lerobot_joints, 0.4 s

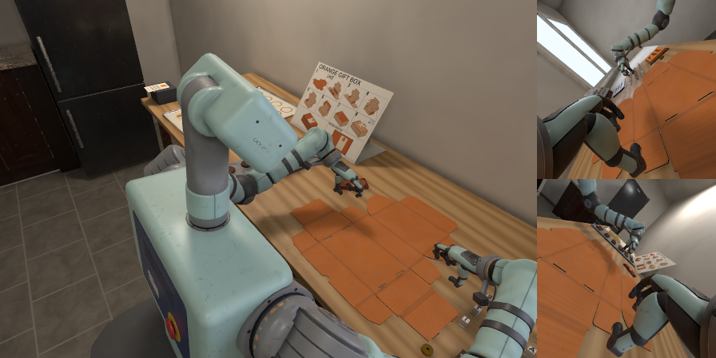R joints 43 34 -10 76 116 -96 -29, 556 -180 68, 5 31 -95, 23 92 31, 30, tips 13 10 91, 13 68 92, 5 37 63. L joints 45 23 0 77 108 -107 -22, 559 148 75, 5 -31 -95, -23 92 -31, 30, tips 13 -10 91, 13 -68 92, 5 -37 63. Torso joints 261. Base. Camera -104 -369 757, 45 66 -61, 82 -57 0
{"right_j1.pos": 43.4, "right_j2.pos": 34.0, "right_j3.pos": -10.0, "right_j4.pos": 76.2, "right_j5.pos": 116.2, "right_j6.pos": -96.0, "right_j7.pos": -29.4, "right_grip.pos": 38, "right_thumb_x.pos": 13.1, "right_thumb_y.pos": 9.8, "right_thumb_z.pos": 91.2, "right_index_x.pos": 13.0, "right_index_y.pos": 68.5, "right_index_z.pos": 91.7, "right_middle_x.pos": 5.0, "right_middle_y.pos": 36.9, "right_middle_z.pos": 62.6, "left_j1.pos": 44.6, "left_j2.pos": 22.5, "left_j3.pos": 0.1, "left_j4.pos": 76.8, "left_j5.pos": 107.5, "left_j6.pos": -107.1, "left_j7.pos": -22.4, "left_grip.pos": 38, "left_thumb_x.pos": 13.2, "left_thumb_y.pos": -9.8, "left_thumb_z.pos": 91.2, "left_index_x.pos": 13.0, "left_index_y.pos": -68.5, "left_index_z.pos": 91.7, "left_middle_x.pos": 4.9, "left_middle_y.pos": -36.8, "left_middle_z.pos": 62.5, "t1.pos": 260.6, "forward.pos": 0.0, "left.pos": 0.0, "turn_left.pos": 0.0}

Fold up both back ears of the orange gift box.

{"right_j1.pos": 47.3, "right_j2.pos": 28.6, "right_j3.pos": -11.1, "right_j4.pos": 62.1, "right_j5.pos": 118.9, "right_j6.pos": -100.0, "right_j7.pos": -43.2, "right_grip.pos": 38, "right_thumb_x.pos": 13.0, "right_thumb_y.pos": 10.2, "right_thumb_z.pos": 91.4, "right_index_x.pos": 13.0, "right_index_y.pos": 68.4, "right_index_z.pos": 91.8, "right_middle_x.pos": 5.0, "right_middle_y.pos": 36.9, "right_middle_z.pos": 62.5, "left_j1.pos": 46.8, "left_j2.pos": 20.3, "left_j3.pos": 1.1, "left_j4.pos": 62.4, "left_j5.pos": 110.5, "left_j6.pos": -109.4, "left_j7.pos": -39.4, "left_grip.pos": 38, "left_thumb_x.pos": 13.1, "left_thumb_y.pos": -10.2, "left_thumb_z.pos": 91.4, "left_index_x.pos": 13.0, "left_index_y.pos": -68.4, "left_index_z.pos": 91.7, "left_middle_x.pos": 4.9, "left_middle_y.pos": -36.8, "left_middle_z.pos": 62.4, "t1.pos": 260.6, "forward.pos": 0.0, "left.pos": 0.0, "turn_left.pos": 0.0}
